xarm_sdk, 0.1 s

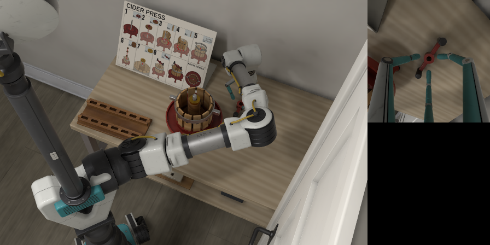R 241 -737 54, 0 0 -100, -72 -70 0, 54, tips 0 -34 200, 28 17 199, -29 17 200. Base. Camera -562 -95 1595, 45 -21 -87, -43 -90 -1
arm.set_servo_cartesian([240.7, -736.8, 54.4, -180.0, -0.2, -45.9])
arm.set_gripper_position(262)
arm.move_thumb(0.0, -33.7, 199.6)
arm.move_index(28.3, 16.9, 199.1)
arm.move_middle(-29.0, 16.8, 199.6)
base.move(0.0, 0.0, 0.0)

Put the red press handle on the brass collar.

arm.set_servo_cartesian([239.9, -736.9, 48.7, -180.0, 0.0, -46.6])
arm.set_gripper_position(264)
arm.move_thumb(0.0, -33.6, 199.6)
arm.move_index(28.1, 17.2, 199.2)
arm.move_middle(-29.3, 17.5, 199.0)
base.move(0.0, -0.1, 0.0)
